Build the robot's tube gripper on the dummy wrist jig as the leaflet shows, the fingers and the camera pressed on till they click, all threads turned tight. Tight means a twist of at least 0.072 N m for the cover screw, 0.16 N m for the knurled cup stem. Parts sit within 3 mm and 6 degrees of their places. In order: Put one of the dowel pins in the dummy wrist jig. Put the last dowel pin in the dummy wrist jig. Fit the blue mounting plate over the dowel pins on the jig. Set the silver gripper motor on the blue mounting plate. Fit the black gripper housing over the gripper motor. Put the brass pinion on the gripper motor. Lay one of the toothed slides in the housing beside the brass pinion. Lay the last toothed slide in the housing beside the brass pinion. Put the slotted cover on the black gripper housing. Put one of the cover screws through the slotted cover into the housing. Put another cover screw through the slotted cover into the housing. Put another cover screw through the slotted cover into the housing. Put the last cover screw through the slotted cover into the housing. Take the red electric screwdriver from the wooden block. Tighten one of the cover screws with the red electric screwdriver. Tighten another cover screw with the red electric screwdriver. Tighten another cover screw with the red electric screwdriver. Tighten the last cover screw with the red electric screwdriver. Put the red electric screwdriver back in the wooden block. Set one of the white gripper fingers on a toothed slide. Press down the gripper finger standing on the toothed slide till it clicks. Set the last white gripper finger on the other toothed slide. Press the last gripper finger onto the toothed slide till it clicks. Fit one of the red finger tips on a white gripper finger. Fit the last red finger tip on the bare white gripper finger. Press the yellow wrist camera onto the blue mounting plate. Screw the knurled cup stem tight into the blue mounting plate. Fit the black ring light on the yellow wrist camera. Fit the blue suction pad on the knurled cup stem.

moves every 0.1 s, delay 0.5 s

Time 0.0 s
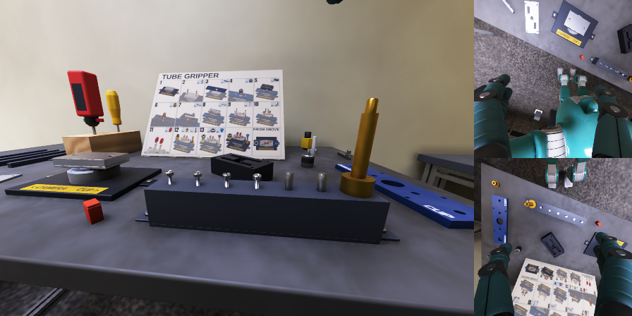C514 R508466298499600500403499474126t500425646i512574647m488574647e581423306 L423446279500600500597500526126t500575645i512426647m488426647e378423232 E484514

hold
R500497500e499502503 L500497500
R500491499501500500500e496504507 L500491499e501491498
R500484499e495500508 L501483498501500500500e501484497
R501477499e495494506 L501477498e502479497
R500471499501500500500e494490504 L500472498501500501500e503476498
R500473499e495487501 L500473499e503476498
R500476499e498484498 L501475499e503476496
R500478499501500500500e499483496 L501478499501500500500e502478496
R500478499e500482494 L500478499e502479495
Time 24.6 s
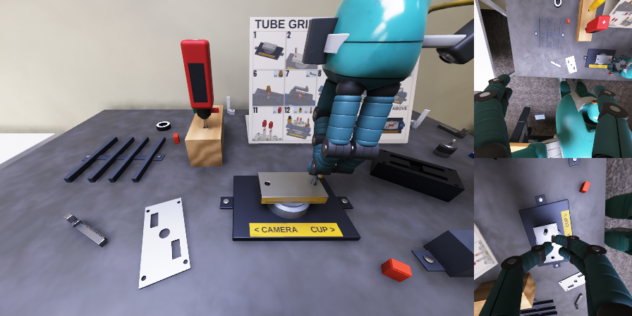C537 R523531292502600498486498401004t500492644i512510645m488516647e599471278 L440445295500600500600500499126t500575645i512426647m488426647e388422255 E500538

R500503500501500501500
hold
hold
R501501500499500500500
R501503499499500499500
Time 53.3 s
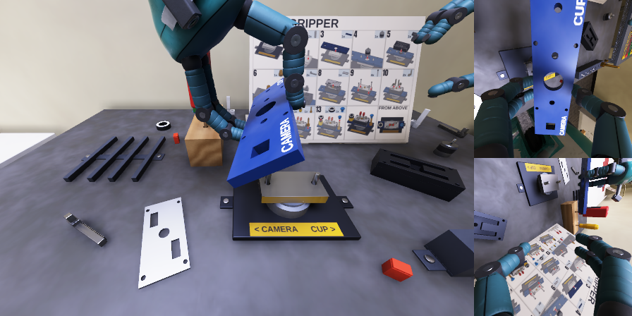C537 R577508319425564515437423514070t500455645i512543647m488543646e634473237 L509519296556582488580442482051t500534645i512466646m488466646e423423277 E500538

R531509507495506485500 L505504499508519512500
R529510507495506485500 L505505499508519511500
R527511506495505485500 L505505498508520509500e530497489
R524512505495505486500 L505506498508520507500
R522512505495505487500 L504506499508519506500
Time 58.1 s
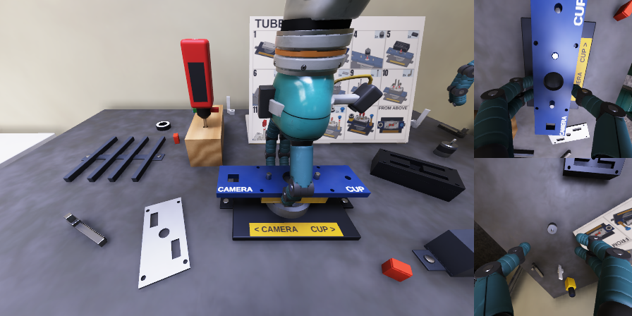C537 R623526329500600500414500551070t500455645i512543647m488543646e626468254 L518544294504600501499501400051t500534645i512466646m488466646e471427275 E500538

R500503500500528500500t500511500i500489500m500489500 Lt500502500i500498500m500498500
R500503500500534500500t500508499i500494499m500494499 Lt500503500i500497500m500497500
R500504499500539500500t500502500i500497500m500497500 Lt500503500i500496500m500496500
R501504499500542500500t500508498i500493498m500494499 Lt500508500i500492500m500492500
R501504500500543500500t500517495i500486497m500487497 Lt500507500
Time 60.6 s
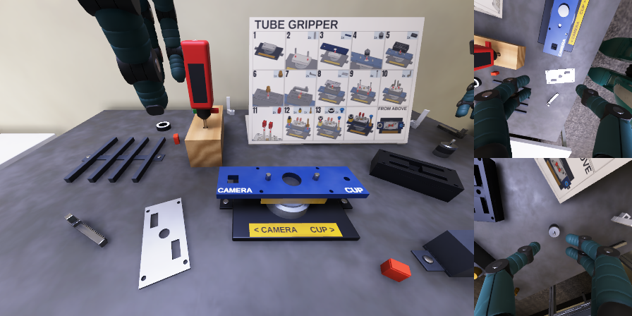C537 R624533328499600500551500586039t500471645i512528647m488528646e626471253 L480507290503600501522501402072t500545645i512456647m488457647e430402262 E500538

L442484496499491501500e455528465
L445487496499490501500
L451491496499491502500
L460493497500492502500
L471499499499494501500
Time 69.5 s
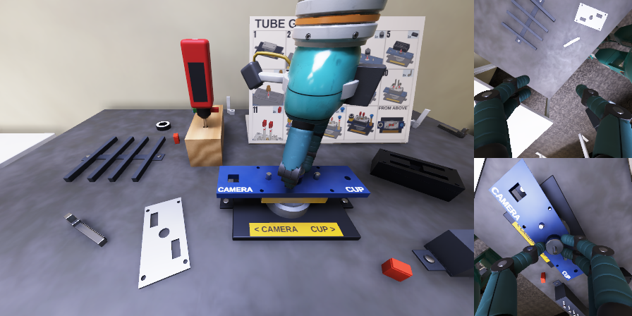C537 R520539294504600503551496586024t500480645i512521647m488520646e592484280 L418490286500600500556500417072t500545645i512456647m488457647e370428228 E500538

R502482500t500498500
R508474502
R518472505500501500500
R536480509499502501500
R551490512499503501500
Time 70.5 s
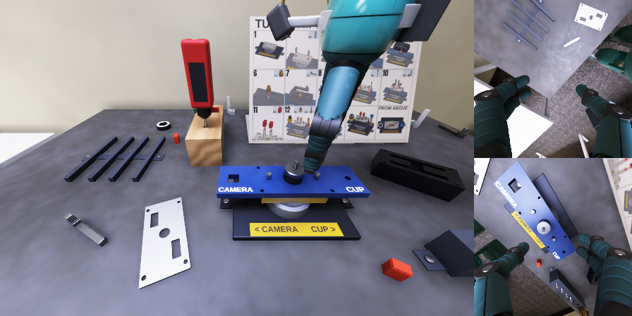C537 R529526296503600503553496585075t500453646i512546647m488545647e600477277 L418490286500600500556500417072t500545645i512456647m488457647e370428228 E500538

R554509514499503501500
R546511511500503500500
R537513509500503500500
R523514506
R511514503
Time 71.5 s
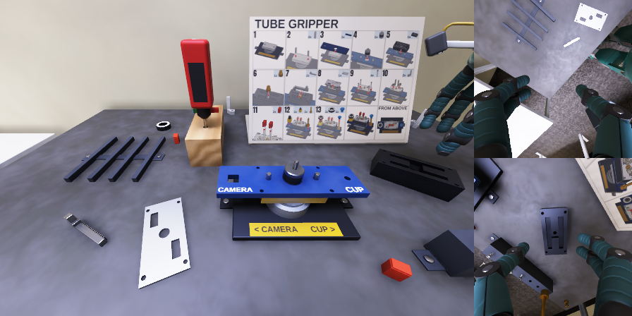C537 R584533309500600500562500579075t500453646i512546647m488545647e629470248 L418490286500600500556500417072t500545645i512456647m488457647e370428228 E500538

R499520499
R500528499
R501530500
R501526500
R500518500
R500510500
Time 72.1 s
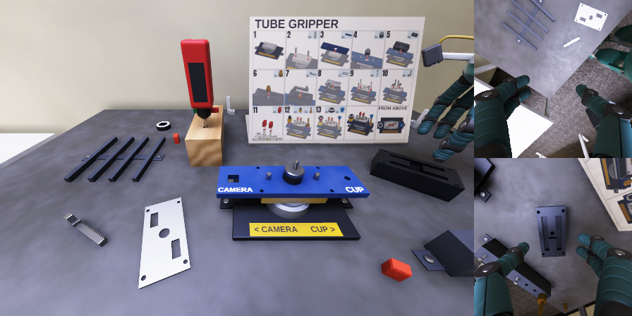C537 R585537309500600500562500579075t500453646i512546647m488545647e629472248 L418490286500600500556500417072t500545645i512456647m488457647e370428228 E500538

hold
hold
hold
R500499500t500508500i500492500m500493500
Rt500512500i500488500m500489500
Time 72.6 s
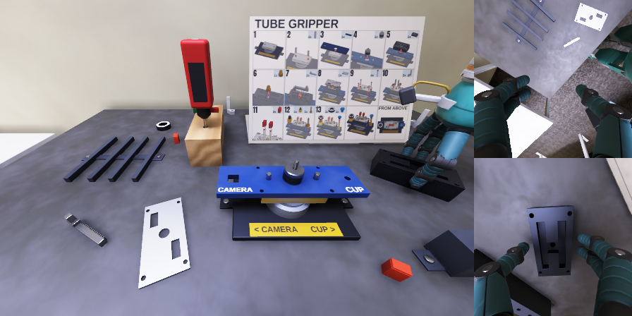C537 R585551309500600500562500579075t500453646i512546647m488545647e628478248 L418490286500600500556500417072t500545645i512456647m488457647e370428228 E500538

Rt500512500i500488500m500489500
Rt500503499i500497499m500497499
Rt500513497i500490498m500490498
Rt500525493i500481496m500481496
Rt500533489i500475494m500475494
hold
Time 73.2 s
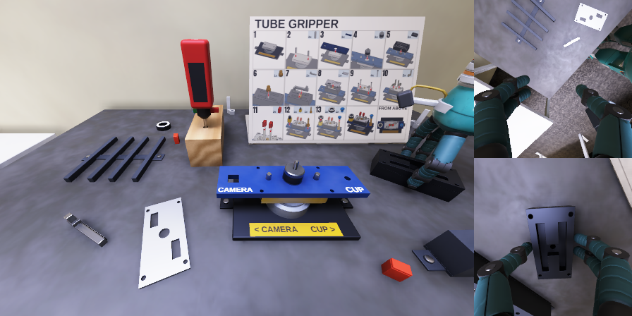C537 R585551309500600500562500579060t500461646i512538647m488538647e628479248 L418490286500600500556500417072t500545645i512456647m488457647e370428228 E500538

R500498500i500476494m500476494e501495500
R500495500t500529491i500477495m500477495
R500491501t500527492i500478495m500478495
R500488500t500526492i500479495m500479495
R500486500t500526493i500479496
R500483500t500525493i500480496m500480496
R499486500
R499493500
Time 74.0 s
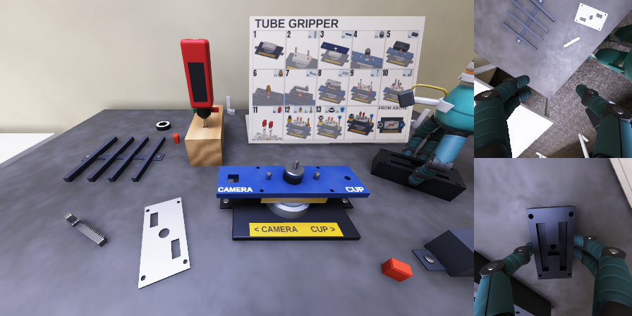C537 R585551309500600500562500579052t500466645i512534646m488534646e628477249 L418490286500600500556500417072t500545645i512456647m488457647e370428228 E500538

Rt500524494
Rm500481496
Ri500481496
R498494499
R495486498500499500500
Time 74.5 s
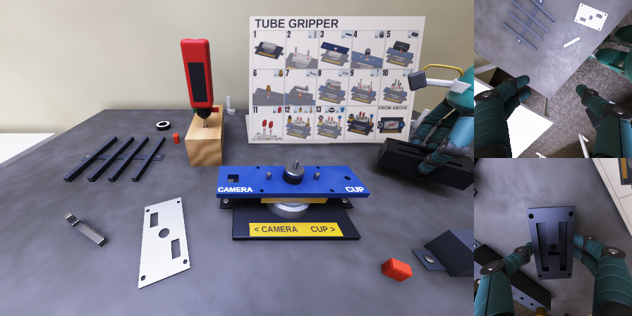C537 R585544309500600501562500579052t500466645i512535646m488535647e629474248 L418490286500600500556500417072t500545645i512456647m488457647e370428228 E500538

R486479497500496500500
R475475495500492500500
R463475492500488500500
R454476489500486500500t500523494m500482496
R448478488500486500500
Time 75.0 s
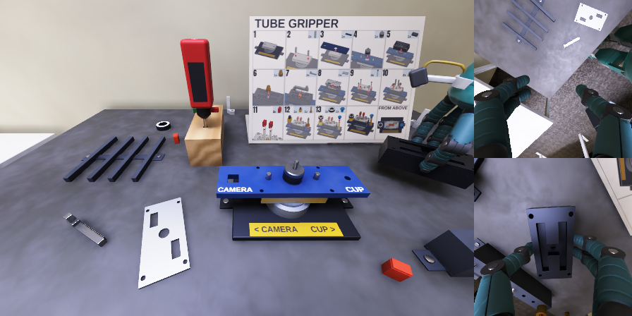C537 R585542309500600500561500579052t500465645i512535646m488535647e629474248 L418490286500600500556500417072t500545645i512456647m488457647e370428228 E500538

R445481487500485500500
R443484487500485500500e471501531
R443487487500485501500e467500532
R443490487500485501500e463502531
R445494487500484500500
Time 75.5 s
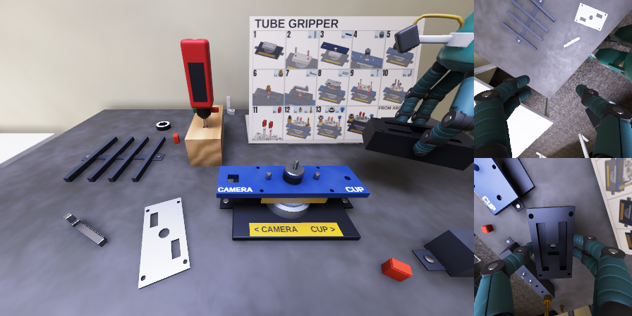C537 R566529305500600501545499589052t500465645i512534646m488535647e625472255 L418490286500600500556500417072t500545645i512456647m488457647e370428228 E500538

R452498489501485500500
R463508491500489501500
R477514495500493501500
R491515498
R499512499500499500500
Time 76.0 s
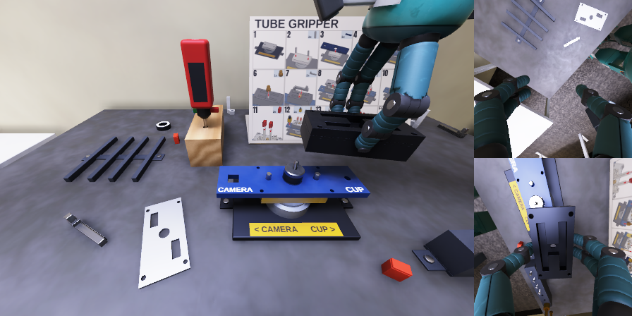C537 R534523297500600501517499599052t500465645i512534646m488535647e608473272 L418490286500600500556500417072t500545645i512456647m488457647e370428228 E500538

hold
hold
hold
hold
R499501500
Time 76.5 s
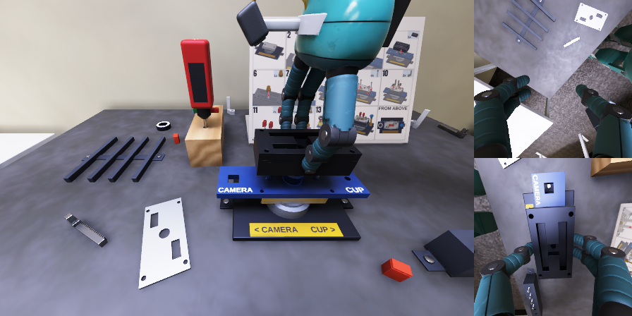C537 R520529294500600502502498600052t500465645i512534646m488535647e594478280 L418490286500600500556500417072t500545645i512456647m488457647e370428228 E500538

R499503499
R499503499
R500501500
R500501500
R500503500
R500505500
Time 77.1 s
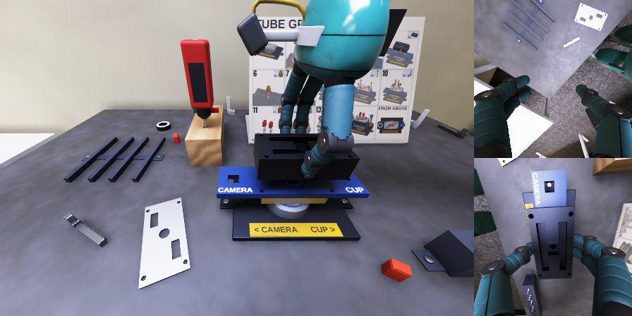C537 R520530294500600502501498600052t500465645i512534646m488535647e594479280 L418490286500600500556500417072t500545645i512456647m488457647e370428228 E500538

R500506500
R500507500
R500507500
R500504500
R500501500
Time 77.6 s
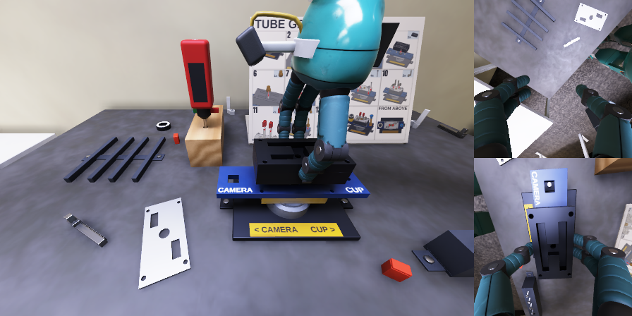C537 R520532294500600502502498600052t500465645i512534647m488535647e594480279 L418490286500600500556500417072t500545645i512456647m488457647e370428228 E500538

hold
hold
hold
Rt500518496i500485497m500485497
R500499500t500507499i500494499m500494499
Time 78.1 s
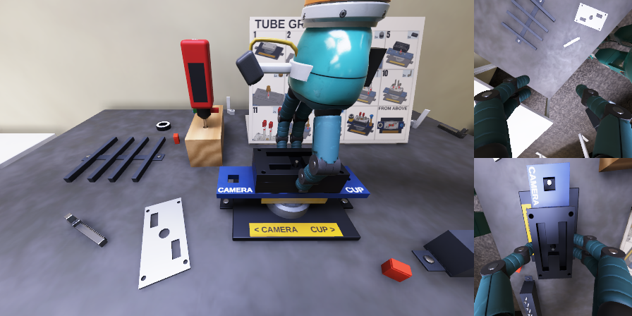C537 R520536294500600501501499600052t500465645i512534646m488535647e594482279 L418490286500600500556500417072t500545645i512456647m488457647e370428228 E500538

Rt500499500i500501500m500501500
Rt500498500i500502500m500502500
Rt500497500i500503500m500503500
Rt500497500i500504500m500504500
Rt500492500i500508500m500508500
Rt500493500i500506500m500506500
Rt500495500
R500498500
R500490500
R502481499500501500500
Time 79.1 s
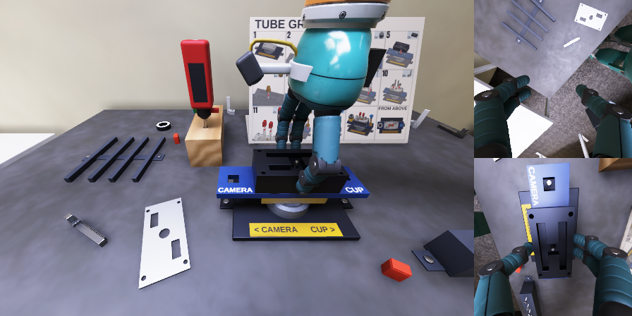C537 R520536294500600502501498600059t500462645i512538647m488538647e594482279 L418490286500600500556500417072t500545645i512456647m488457647e370428228 E500538

R515476496500505500500
R532475493500510500500
R548478491501515500500
R557482488501517500500
R560485487501518500500
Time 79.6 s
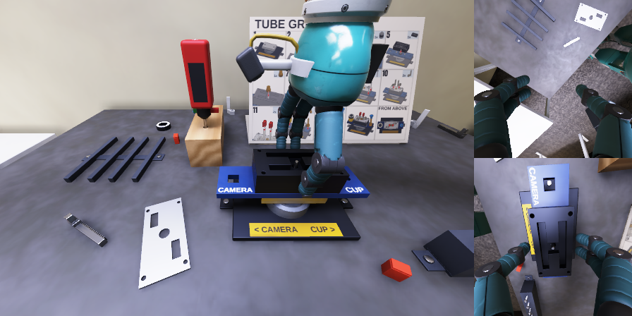C537 R520534294500600502502498600071t500455645i512543647m488543647e594481279 L418490286500600500556500417072t500545645i512456647m488457647e370428228 E500538

R561486487501518499500e549474451
R561488487500517499500
R562489487500516499500
R562491487501516499500
R562493487500516499500
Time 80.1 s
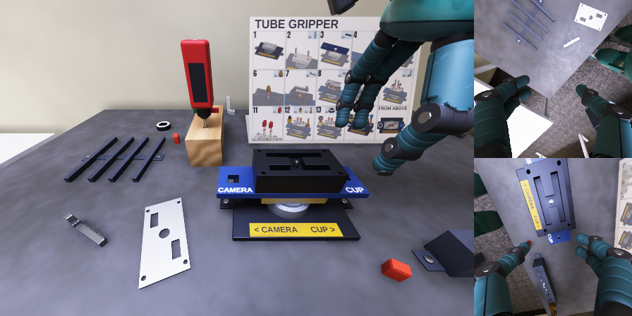C537 R540522290499600503522497597071t500455645i512543647m488544647e612473269 L418490286500600500556500417072t500545645i512456647m488457647e370428228 E500538

R563494487500516499500
R563495487501516499500
R562497487501516499500
R563499488501516499500
R563502488500517499500e489475469
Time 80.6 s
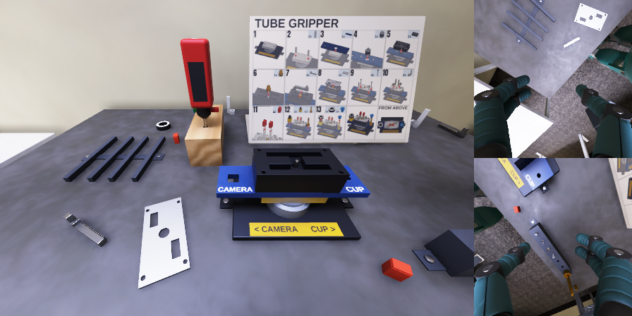C537 R574515283501600505553495585071t500455645i512543647m488544647e634457236 L418490286500600500556500417072t500545645i512456647m488457647e370428228 E500538

R563505487500517498500e491484478
R561510488501517498500
R560517488501517498500
R556523489501517498500
R549531490500517498500
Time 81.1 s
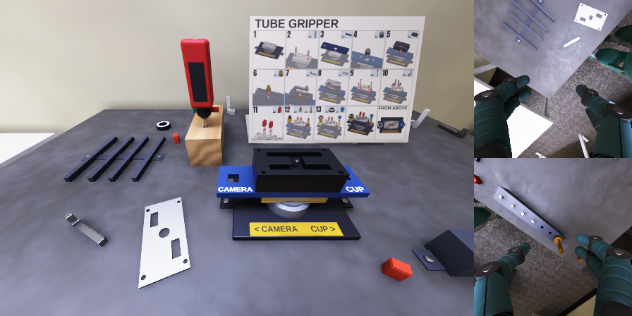C537 R609513276504600506576493565071t500455645i512543647m488544647e633433205 L418490286500600500556500417072t500545645i512456647m488457647e370428228 E500538

R535536493500512499500
R522537496500507499500
R510531498
R503522499
R500511500
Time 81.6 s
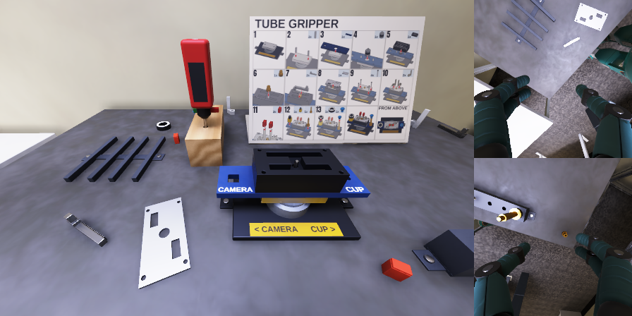C537 R643521268508600504593491536071t500455645i512543647m488544647e630429199 L418490286500600500556500417072t500545645i512456647m488457647e370428228 E500538

hold
hold
hold
R500502500t500504500i500496500m500496500
R500504500t500512500i500488500m500488500
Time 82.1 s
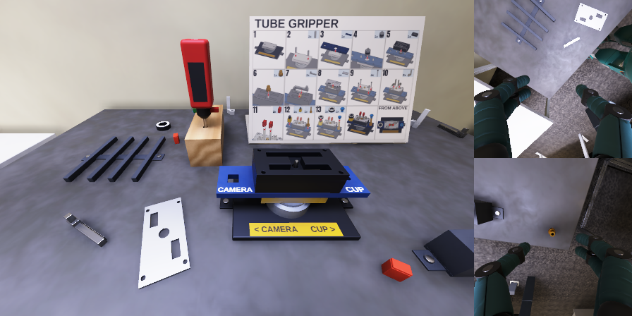C537 R654538266510599503596490524071t500455645i512543647m488544647e634436205 L418490286500600500556500417072t500545645i512456647m488457647e370428228 E500538

R500506500t500512500i500488500
R501507500t500512500i500488500m500488500
R501508500t500512500i500488500m500488500
R500509500t500512500i500488500m500488500
R500510500t500503500i500499500m500499500
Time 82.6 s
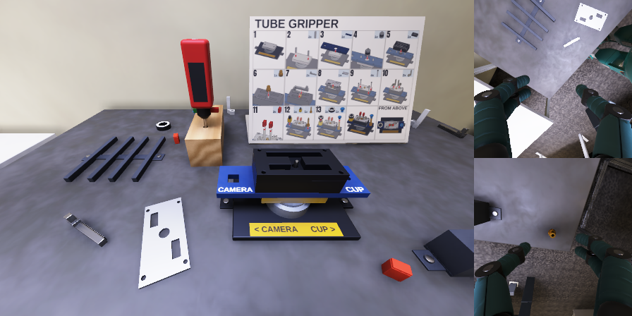C537 R654540266510599503596490525068t500457645i512542647m488542647e634436206 L418490286500600500556500417072t500545645i512456647m488457647e370428228 E500538

R501510500501500499500t500509497i500493498m500493498
R501510500t500504500i500496500m500496500
R500510499
R500509500i500497501m500497501
R500508500t500511496i500492497m500491497
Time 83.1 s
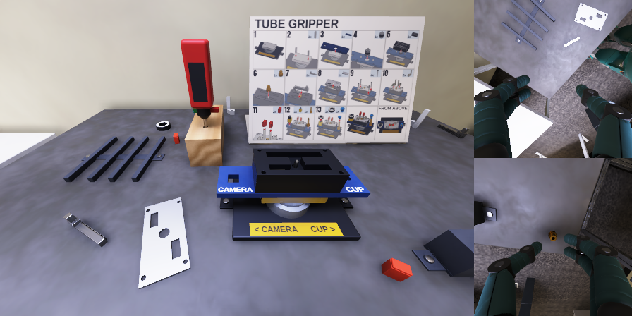C537 R654544266510599503596490525031t500476646i512524647m488524647e635439207 L418490286500600500556500417072t500545645i512456647m488457647e370428228 E500538

R500506500t500501500i500499500m500499500
R500505500
R500505500m500503501
R500504500
hold
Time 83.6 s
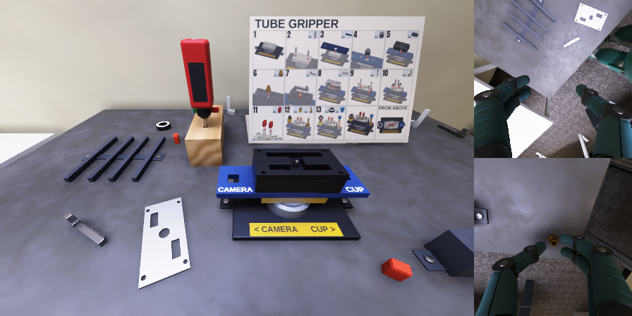C537 R655549266511599504596489524022t500480645i512519647m488519647e636441209 L418490286500600500556500417072t500545645i512456647m488457647e370428228 E500538

hold
hold
Rt500505500i500495500m500496500
hold
Ri500495500m500496500
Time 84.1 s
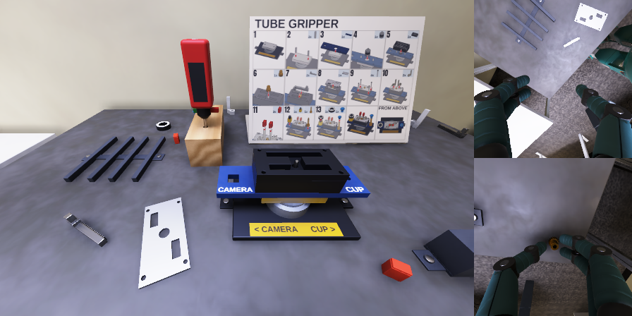C537 R655552266511599504596489524020t500481645i512518647m488518646e636443210 L418490286500600500556500417072t500545645i512456647m488457647e370428228 E500538

Rt500505500i500495500m500495500
Rt500505500i500495500
Ri500495500m500495500
Rt500505500i500495500m500495500
Rt500499500i500494500m500501500
Rt500502499i500498499m500499499
Rt500505497i500496497m500496498
